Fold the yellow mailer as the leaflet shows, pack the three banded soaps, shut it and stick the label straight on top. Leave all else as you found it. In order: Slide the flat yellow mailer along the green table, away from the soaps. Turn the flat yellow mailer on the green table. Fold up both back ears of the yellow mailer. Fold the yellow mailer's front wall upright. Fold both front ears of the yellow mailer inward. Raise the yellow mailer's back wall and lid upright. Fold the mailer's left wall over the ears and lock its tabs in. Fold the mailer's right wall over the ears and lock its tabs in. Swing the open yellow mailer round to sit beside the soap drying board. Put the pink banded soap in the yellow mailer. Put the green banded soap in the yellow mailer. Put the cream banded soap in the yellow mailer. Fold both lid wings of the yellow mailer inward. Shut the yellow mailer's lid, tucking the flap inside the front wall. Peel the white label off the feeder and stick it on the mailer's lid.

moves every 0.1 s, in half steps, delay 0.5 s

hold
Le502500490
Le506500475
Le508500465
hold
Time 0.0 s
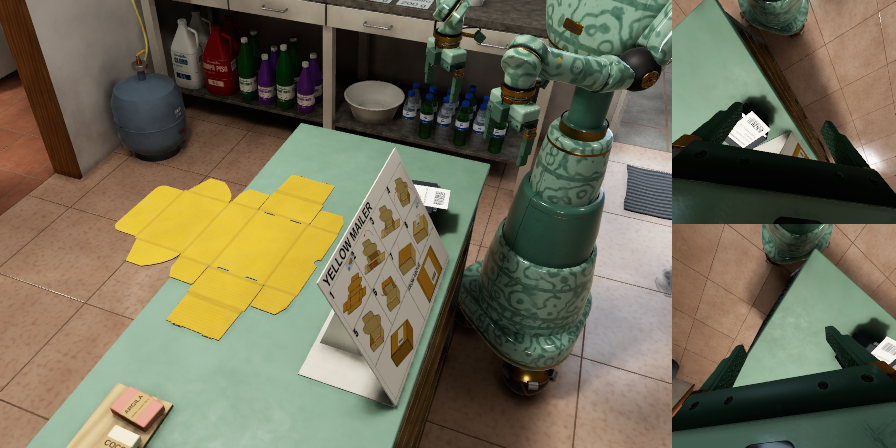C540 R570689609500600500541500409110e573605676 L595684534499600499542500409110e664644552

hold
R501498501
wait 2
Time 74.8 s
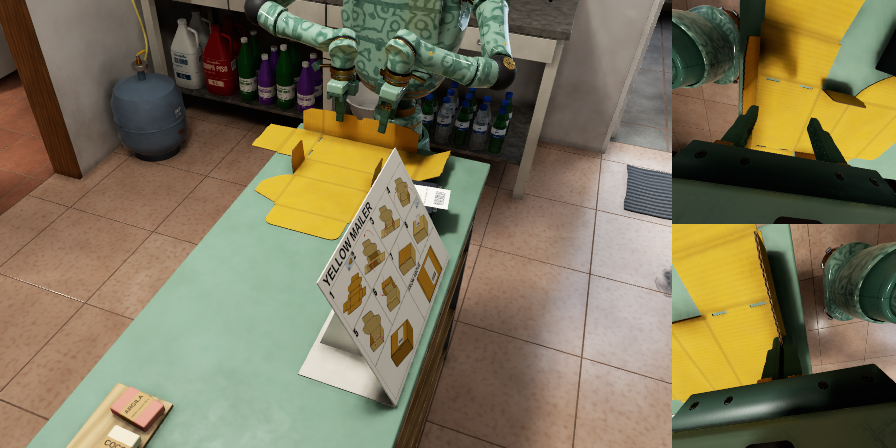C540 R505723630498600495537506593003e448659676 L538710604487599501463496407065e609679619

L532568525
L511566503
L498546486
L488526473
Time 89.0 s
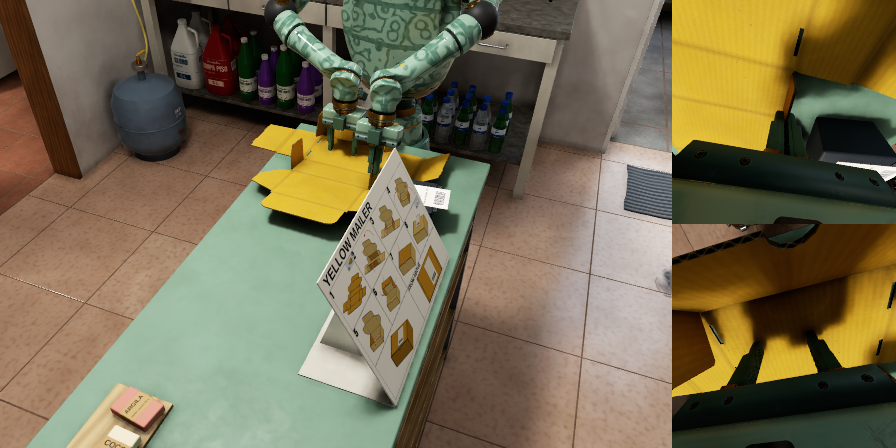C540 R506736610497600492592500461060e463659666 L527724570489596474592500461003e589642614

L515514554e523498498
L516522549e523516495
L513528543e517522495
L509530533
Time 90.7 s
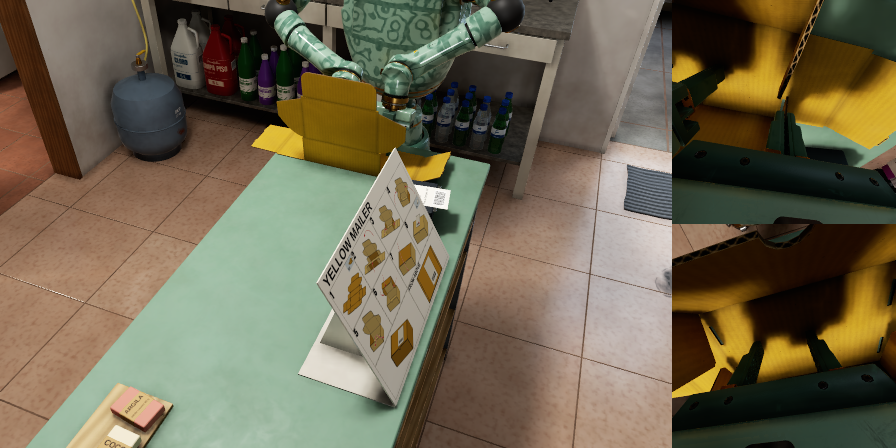C540 R506737610497600492592500461060e463659666 L537727592489596475592500461003e604637612

R496470501500498500500
R494428505499494501494
R488402511494492503500
R477404522490494504483 L500512503
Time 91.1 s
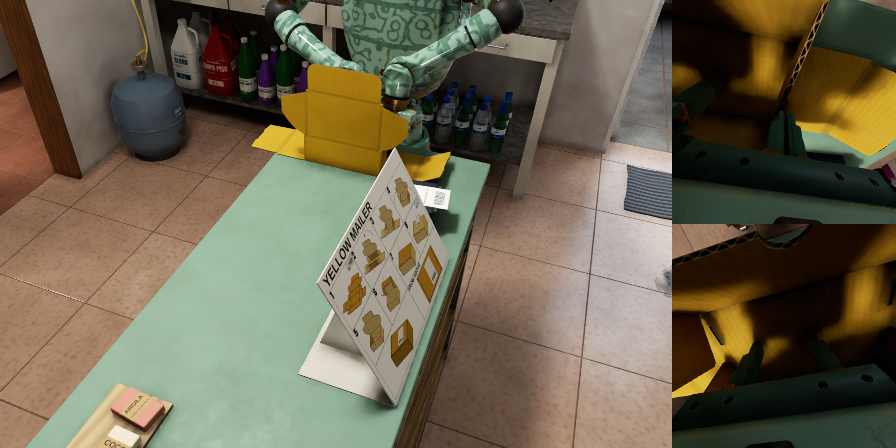C540 R506737610497600492592500461060e463659666 L537729594489596474592500461003e604638612

R458420534480496508500
R441438542471498510489
R428472543467500512500
R425506535469500510500
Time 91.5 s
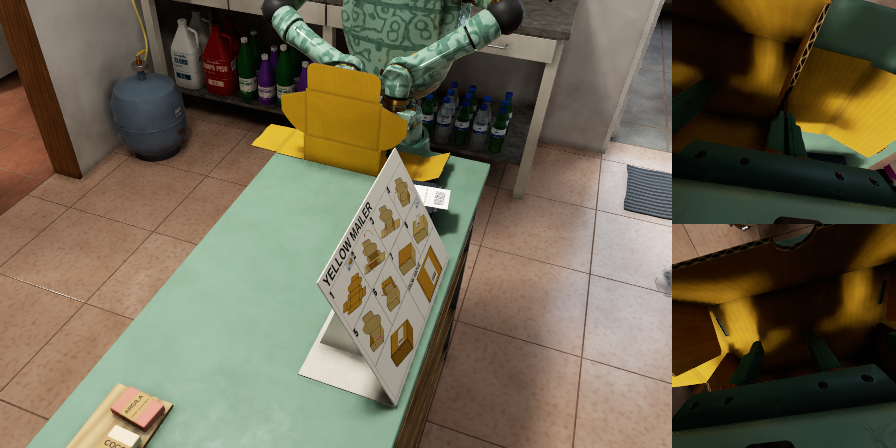C540 R506730610497600492593500463054e461655666 L537729594489596475592500460003e604638612

R446540515479500506500
R470564501489500505500
R489576491493500504500
R495576489494500503494
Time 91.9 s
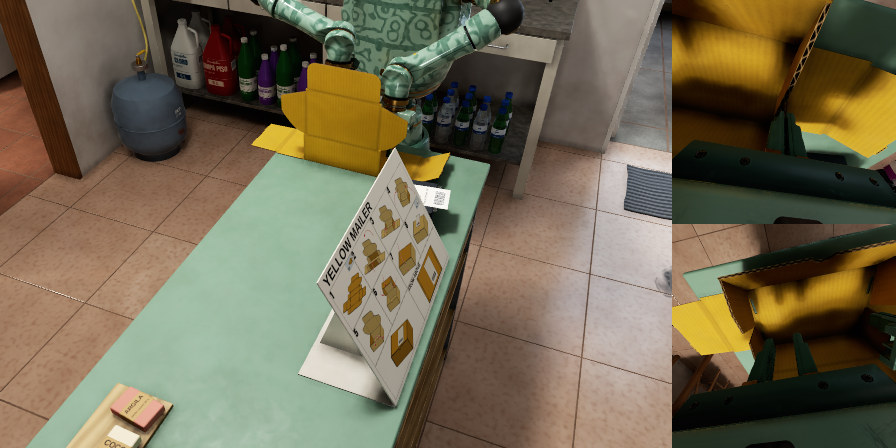C540 R498713617492597477594500466026e448643674 L537729594489596475592500460003e604638612

R499558493496500501500
R502536496
R500520494
R496512490
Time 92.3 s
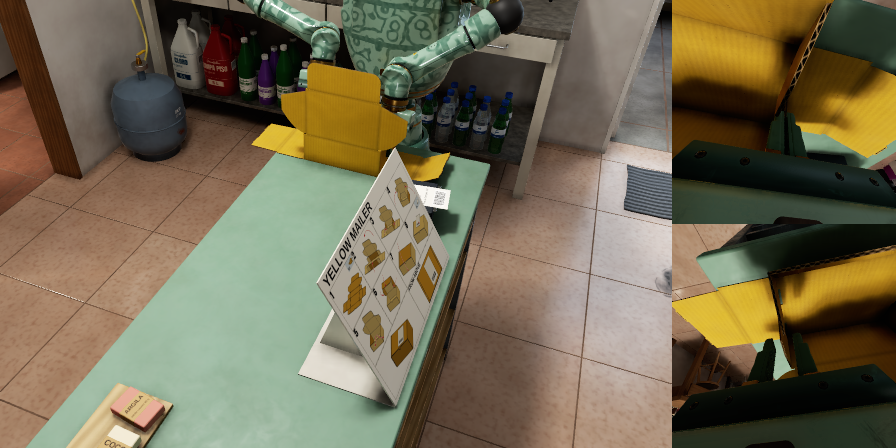C540 R486720621486591461594500466026e439648683 L537729594489596475592500460003e604638612

R493510484
R491512479
R492514477
R494512476
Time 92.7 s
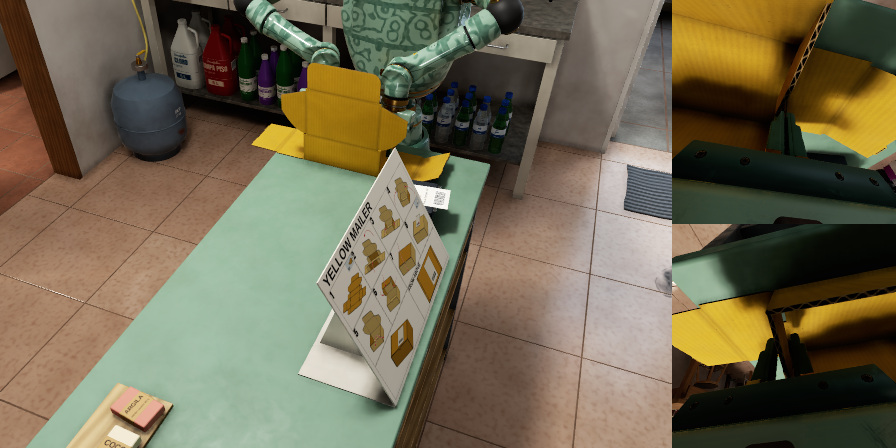C540 R486732619485590459594500466020e440657682 L537729594489596475592500460002e604638612

R492510477
R492508480499500501480
R496504487
hold
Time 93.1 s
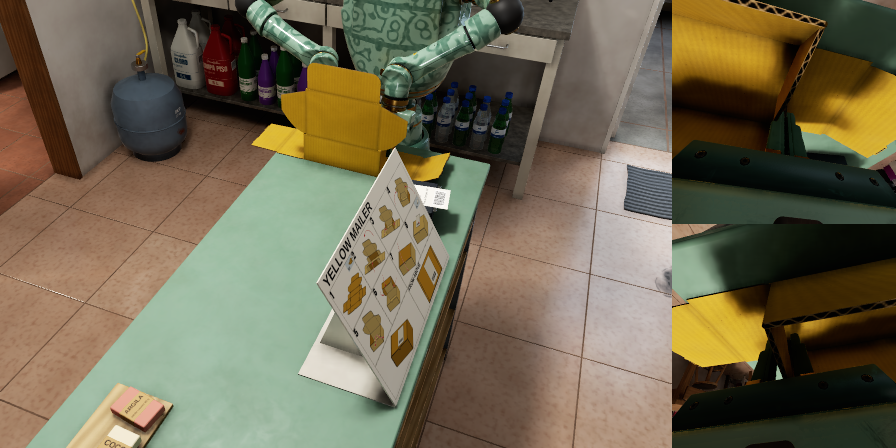C540 R484733616485590459594500466020e441657682 L537729594489596475592500460002e603638612

R502504496497500500500
hold
hold
L500512503501502499520
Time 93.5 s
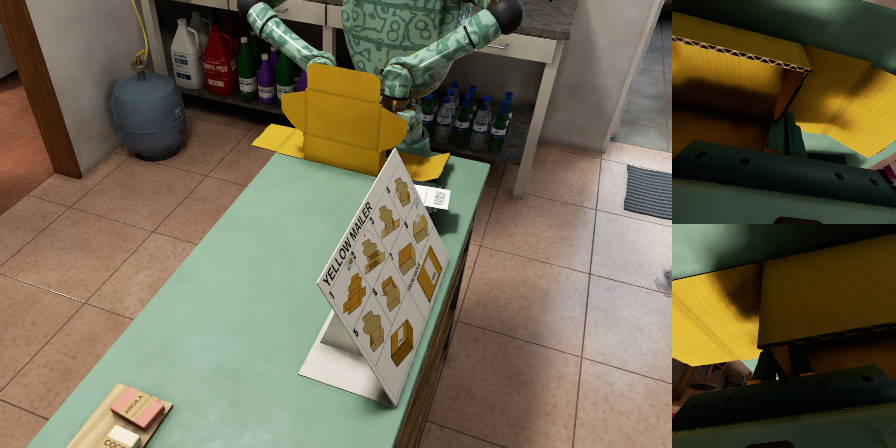C540 R483734612485590460594500466008e443658680 L537729594489596475592500460003e603638612

hold
hold
L500502500501500501500
R499504499
hold
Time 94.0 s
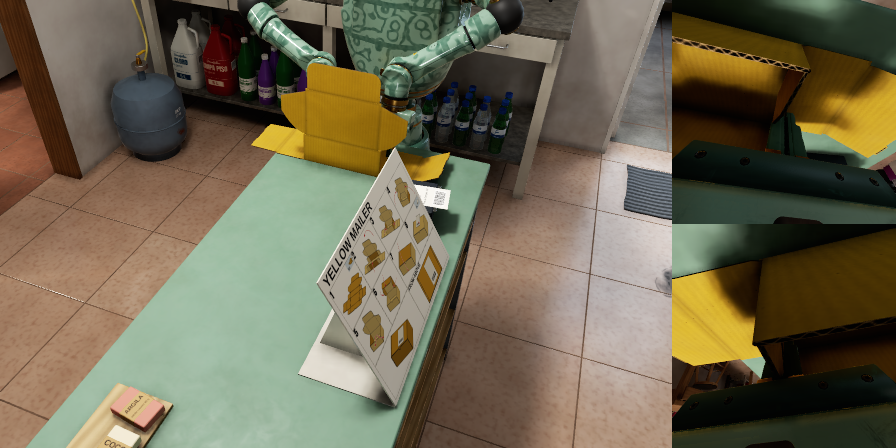C540 R483734611485590460594500465003e443658680 L537729594489596475592500460003e603638612

L500492497
L499456496501498499500
L499420493501496499503
L507412490501496499500
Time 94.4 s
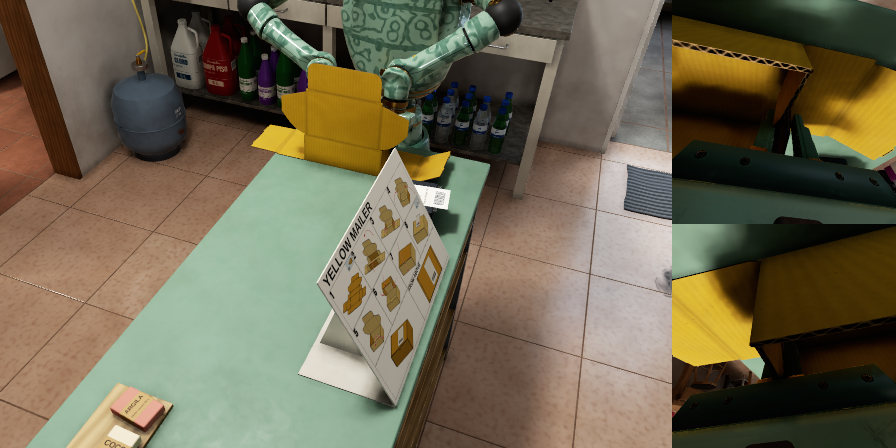C540 R483734611485590459594500466003e443659680 L537730594489597476592500460023e603639612

L524424488503496497504
L557454485506496497500
L584482481
L600500478504500502500e593500511
